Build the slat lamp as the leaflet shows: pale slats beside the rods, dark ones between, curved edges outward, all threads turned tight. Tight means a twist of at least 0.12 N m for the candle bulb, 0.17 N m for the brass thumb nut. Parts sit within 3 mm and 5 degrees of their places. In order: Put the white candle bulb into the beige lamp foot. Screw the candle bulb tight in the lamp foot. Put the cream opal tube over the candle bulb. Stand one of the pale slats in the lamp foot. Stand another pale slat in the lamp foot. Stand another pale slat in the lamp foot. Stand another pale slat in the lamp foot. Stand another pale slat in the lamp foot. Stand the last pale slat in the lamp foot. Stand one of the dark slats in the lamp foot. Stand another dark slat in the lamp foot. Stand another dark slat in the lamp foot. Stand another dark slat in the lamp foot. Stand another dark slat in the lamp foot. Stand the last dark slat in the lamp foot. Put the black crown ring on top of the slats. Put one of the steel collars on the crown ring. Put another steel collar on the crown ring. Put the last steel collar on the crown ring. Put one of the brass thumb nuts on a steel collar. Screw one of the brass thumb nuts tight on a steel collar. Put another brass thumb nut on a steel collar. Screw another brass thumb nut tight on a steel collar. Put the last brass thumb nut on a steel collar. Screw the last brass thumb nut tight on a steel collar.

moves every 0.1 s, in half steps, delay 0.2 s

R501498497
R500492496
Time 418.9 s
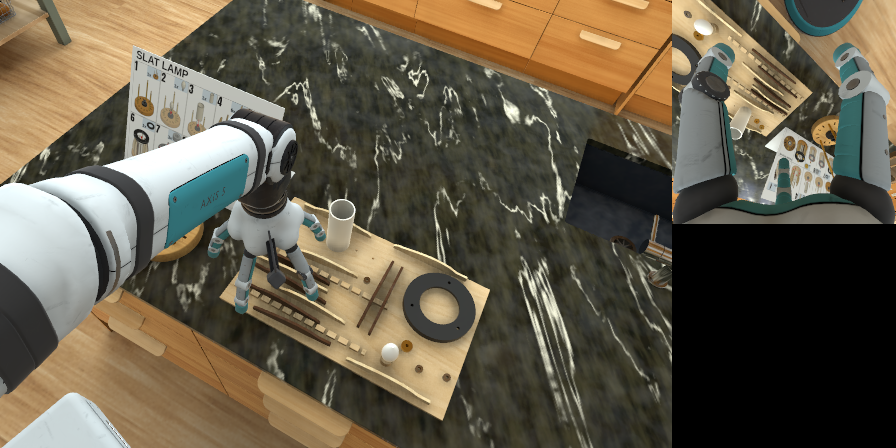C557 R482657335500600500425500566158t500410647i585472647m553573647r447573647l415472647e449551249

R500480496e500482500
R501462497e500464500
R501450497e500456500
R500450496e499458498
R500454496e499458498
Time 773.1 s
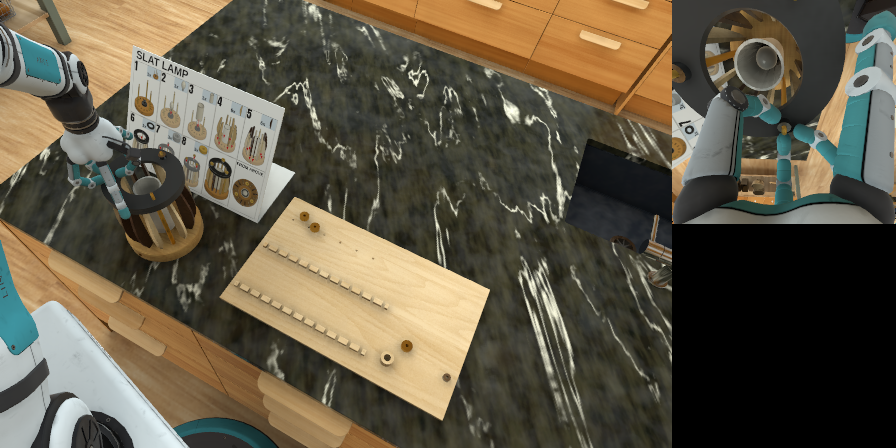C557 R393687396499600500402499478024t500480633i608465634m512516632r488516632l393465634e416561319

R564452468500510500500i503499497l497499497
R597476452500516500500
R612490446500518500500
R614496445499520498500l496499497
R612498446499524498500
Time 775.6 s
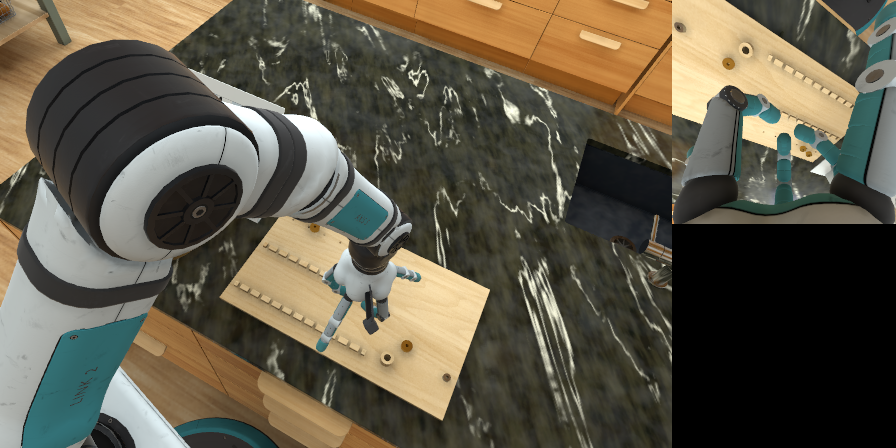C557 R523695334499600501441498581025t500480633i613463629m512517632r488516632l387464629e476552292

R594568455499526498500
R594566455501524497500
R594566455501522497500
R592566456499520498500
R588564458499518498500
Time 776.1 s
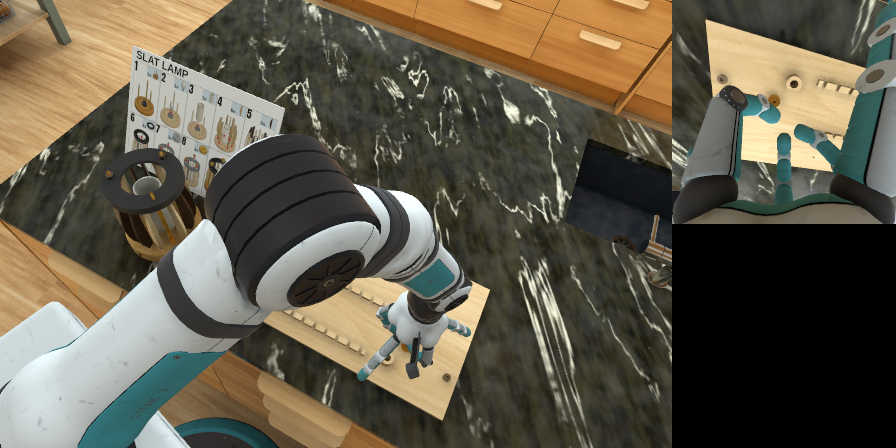C557 R549713322499600501463499593025t500480633i613463629m512517632r488516632l387464629e496569291

R576554464501514497500
R559542470501510497500
R532522484
R509506496499502498500
hold
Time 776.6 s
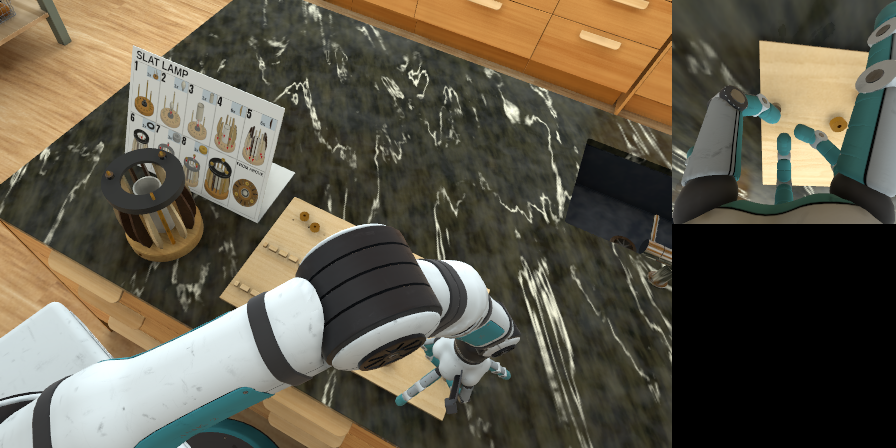C557 R571730311499600501478499597025t500480633i613463629m512517632r488516632l387464629e510589286

hold
hold
hold
hold
hold
hold
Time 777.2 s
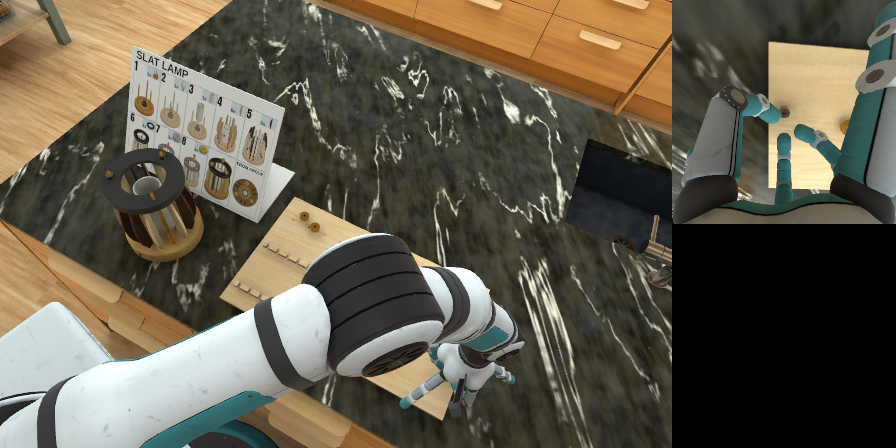C557 R572730311500600501478499598025t500480633i613463629m512517632r488516632l387464629e510589287

R496498502
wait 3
R497510499
R497520499500498500500
R497524499
R497522499
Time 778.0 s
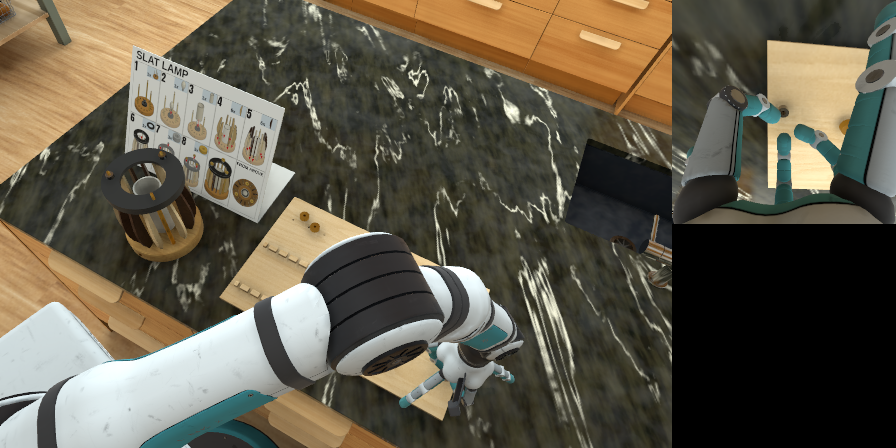C557 R572731312500600501478499598025t500480633i613463629m512517632r488516632l387464629e511590287

R497520499
R499516498
R499512498
R497508499
hold
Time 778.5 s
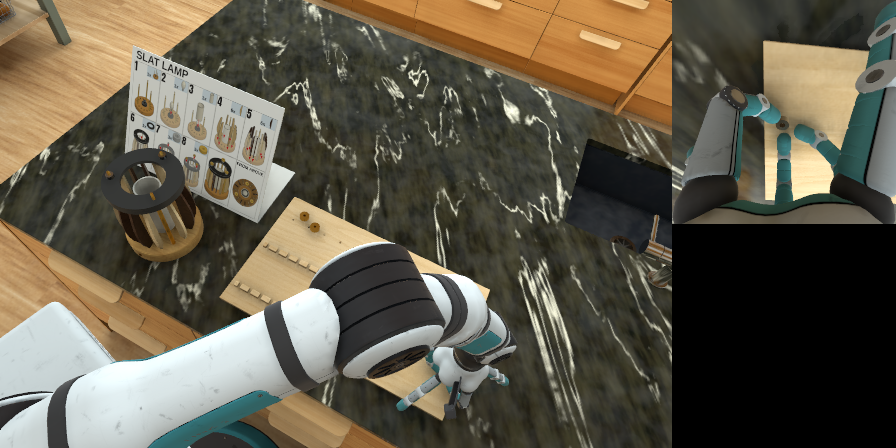C557 R571737311500600501477499597025t500480633i613463629m512517632r488516632l387464629e512595288

Rt500501500m499499500r501499500
Rt500504500m497496500r502496500
hold
Rt500504501r502496501
Rt500504501m497497501r503497501
Rt500504501m498497501r503497501
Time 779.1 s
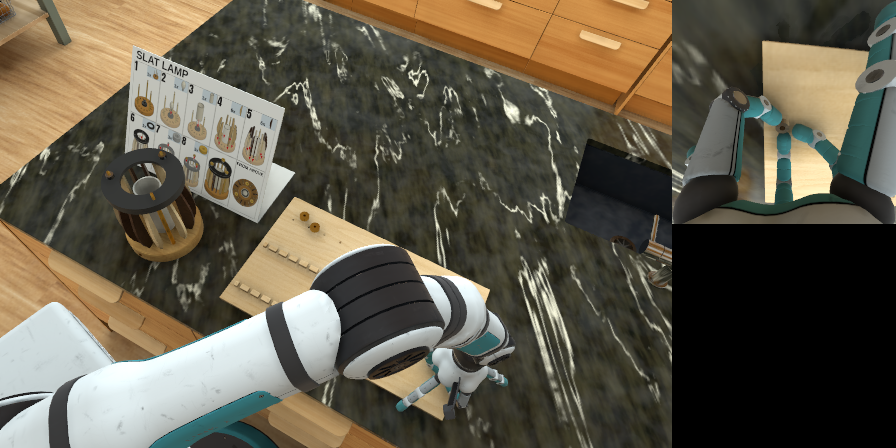C557 R571738312500600501477499597018t500483632i613463629m510514632r490514632l387464629e512595288

R496502497498500501500t500499500m497496500r500501500
Rt500501499m500499499r501499499
Rt500502498i496501504m499499498r501498498l504501504
Ri494502505m500500499l506501505
Ri494502505
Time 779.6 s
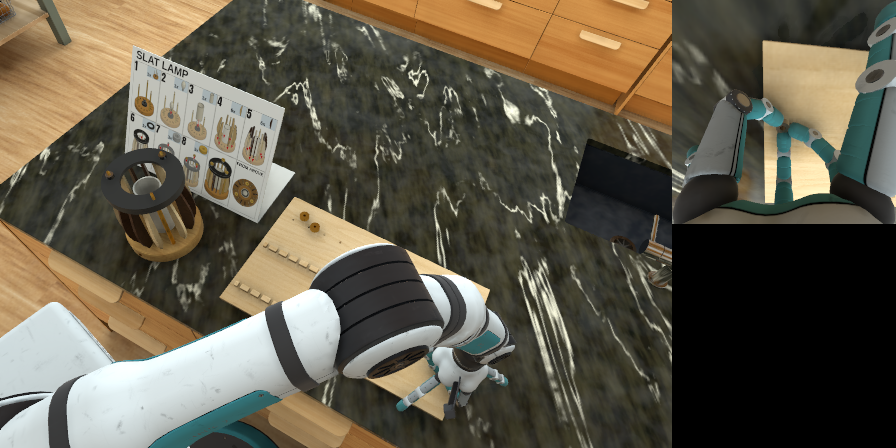C557 R571738312500600500477500597013t500485632i613463629m508511632r491512632l387464629e512595288

R497498499i495502504l505501504
R497492499i494502504l506502504
R499482498i494502505m500499499l506502505
R499474498
R497468499i497501502l504502503
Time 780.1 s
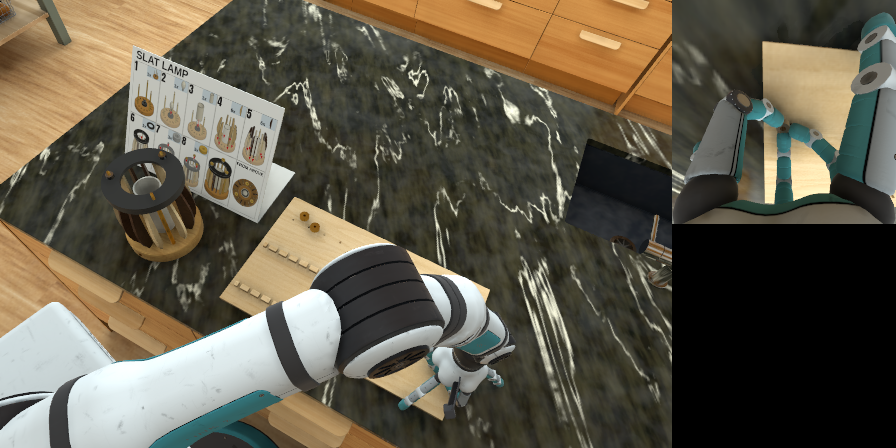C557 R571737312500600500477500597013t500486632i604466636m508512632r491512632l396466636e512594288

R497466499i499500500l501501501
R497472499
R499484498i499500500l500500499
R499492498l500500499
hold
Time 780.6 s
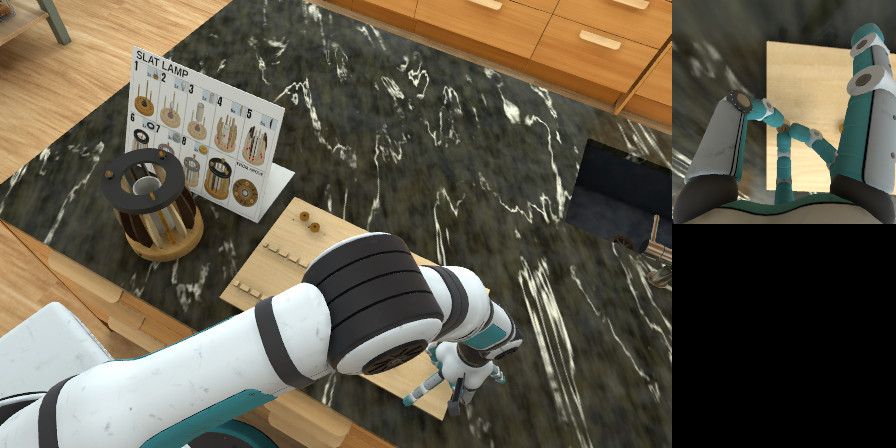C557 R571730311500600500477500597013t500486632i601467639m508511632r491512632l399467639e510589287

Rl501500500
hold
hold
R479468508
R460438518
R447412524
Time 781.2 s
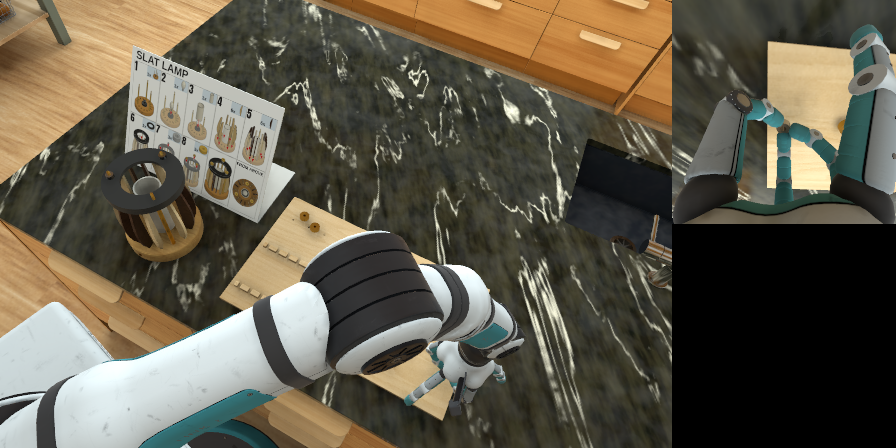C557 R570727312499600500477500597013t500486632i599468639m508511632r491512632l401468639e509587287

R439404526500498500500
R437400527500494500500
R434402529500488500500
R425412533501484502500
R416426538499480503500
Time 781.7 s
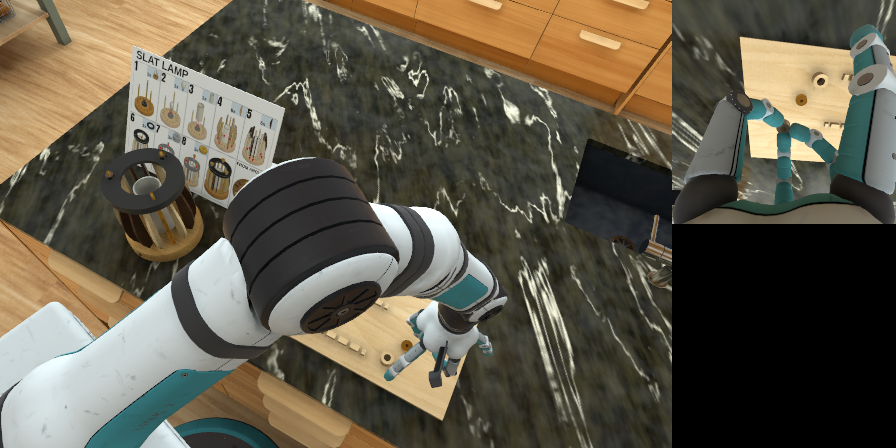C557 R554702319501600500473500596013t500486632i599468639m508511632r491512632l401468639e493564288

R404446541499478503500
R397462545501476502500
R394474547501476502500
R392480548501474502500
R392482548501472502500
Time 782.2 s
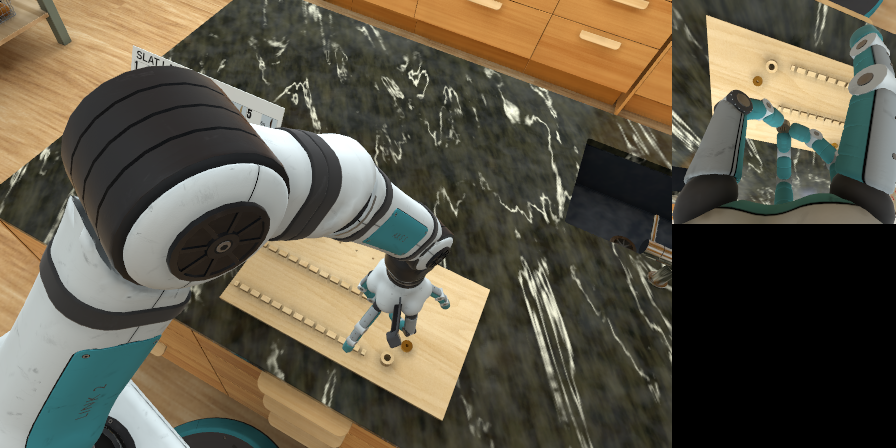C557 R532690330500600500456500590013t500486632i599468639m508511632r491512632l401468639e478552289

R392482548501472502500
R392484548501472502500
R392484548501470502500
R393482549501470502500
R395482548501470502500m499500500r501497498
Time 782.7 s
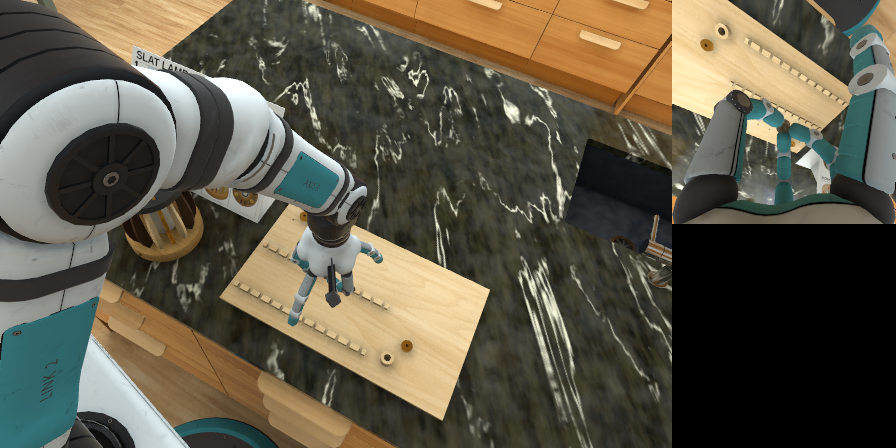C557 R503685344500600500434500575013t500486632i599468639m508511632r491512632l401468639e463546291

R394484547501470502500
R394484547501470502500
R392482548501470502500
R392482548501472502500
R394482547501474502500
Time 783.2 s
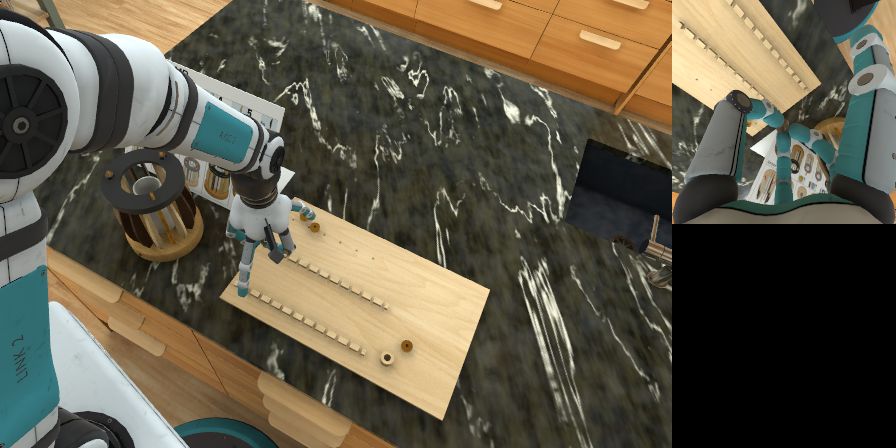C557 R471681359500600500414500552013t500486632i599468639m508512632r491512632l401468639e447543294

R394484547501474502500
R393484549501476502500
R395484548501478502500
R400484546501480502500
R404486541502484504500
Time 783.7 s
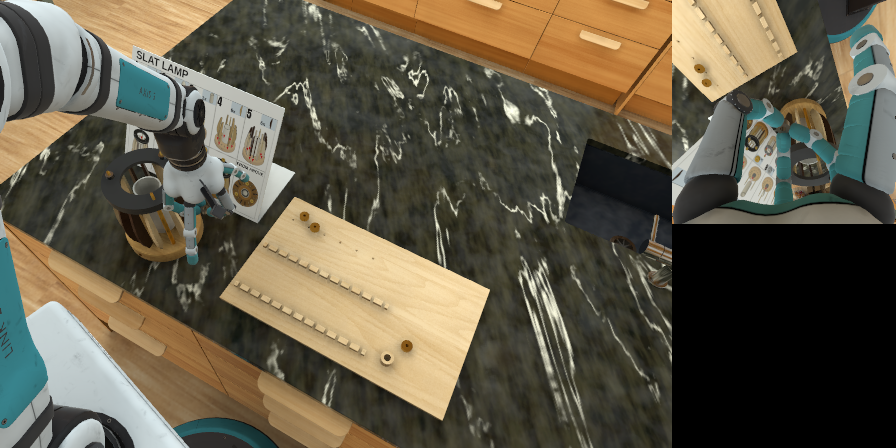C557 R444677371500600500405500532013t500486632i599468639m508512632r491512632l401468639e439543297

R417490535502488504500
R430496531501490502500
R446502522
R459506516
R479504506
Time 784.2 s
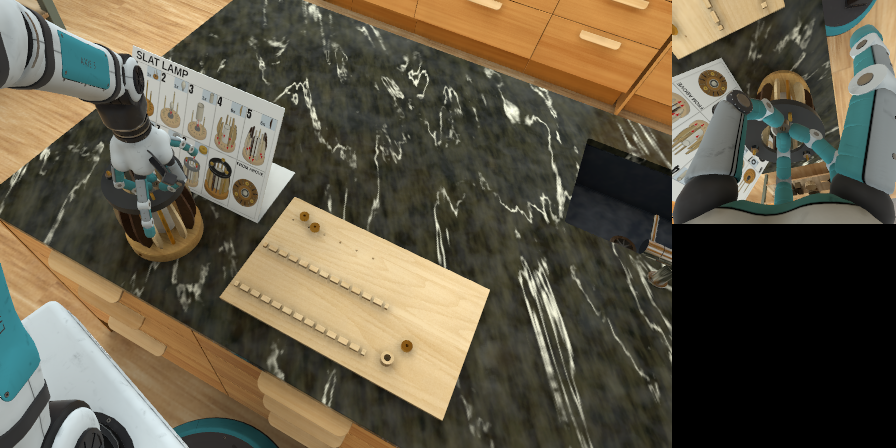C557 R421675382499600500402499520013t500486632i599468639m508512632r491511632l401468639e429547304

R494500501
hold
hold
Rt500503498m500498500r502498499
hold
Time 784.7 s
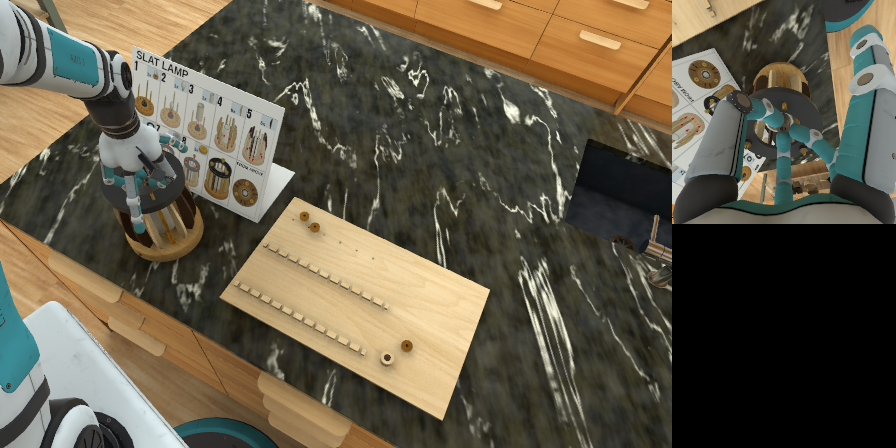C557 R418676384499600500402499520013t500486632i599468639m508512632r491511632l401468639e428548305

hold
R501498497500498500500
hold
hold
hold
